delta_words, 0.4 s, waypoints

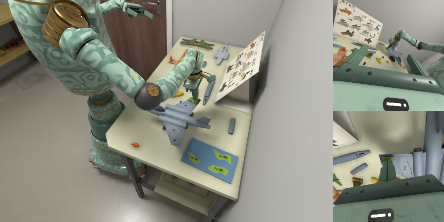R 130 633 649, 14 99 -6, -40 0 -91, 0. L -133 412 1074, 70 12 -70, -63 -35 -69, 110. Base. Camera 1540, -1 75 66, 100 2 0

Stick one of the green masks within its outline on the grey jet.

R left 1 down 10 away 2 close 1 L left 1 B500500500
